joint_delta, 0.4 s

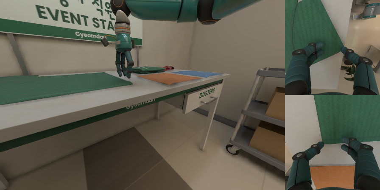R joints 108 69 -66 95 94 -94 51, 559 -229 846, 0 0 -100, 100 -1 0, 44, tips 0 -31 146, 12 30 147, -12 30 147. L joints 105 91 -66 125 -80 88 -120, 432 268 848, 1 0 -100, -100 0 -1, 44, tips 0 30 146, 12 -30 147, -12 -30 147. Torso joints 339. Base. Head -34 20. Camera 166 -52 900, 78 -53 -34, -56 -83 0

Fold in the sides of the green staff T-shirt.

R487495497502489514503501t500499500i500500500m500500500 L483497494503482484502501t500501500i500500500m500500500 B500500500 E500500
